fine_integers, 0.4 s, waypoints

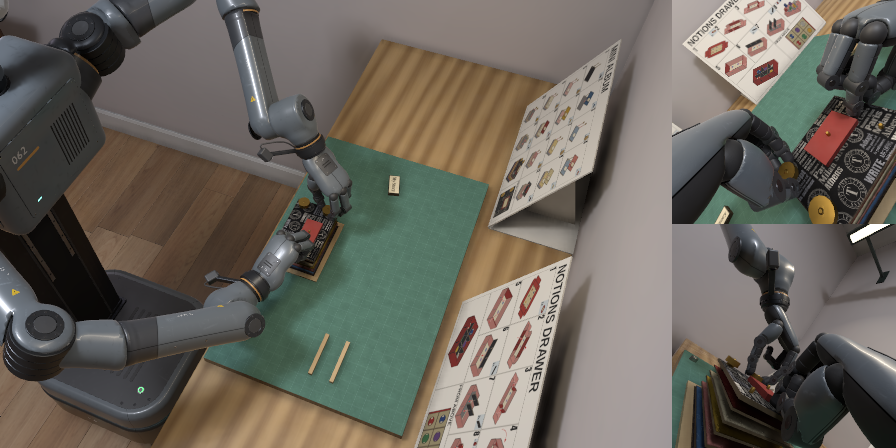R 571 112 90, 27 76 -59, 20 55 81, 0, tips 23 44 80, 23 37 118, 6 44 75, -13 41 66. L 584 217 92, 0 1 -100, -94 35 1, 16, tips 17 -31 124, 25 -65 125, 6 -63 125, -13 -40 66. Base. Camera 921 -566 1205, -22 55 -81, 93 38 0
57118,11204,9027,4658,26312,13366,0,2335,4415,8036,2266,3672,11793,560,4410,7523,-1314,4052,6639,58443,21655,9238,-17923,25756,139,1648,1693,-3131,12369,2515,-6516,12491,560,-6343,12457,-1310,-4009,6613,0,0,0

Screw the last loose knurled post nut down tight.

57101,11725,8848,4667,26301,13382,49,2340,4459,8003,2366,4364,12187,560,4387,7546,-1294,4054,6629,58515,21811,9210,-16519,26702,41,0,2215,-7018,10376,2315,-4398,11611,560,-4547,11493,-1315,-4011,6092,-4,7,3
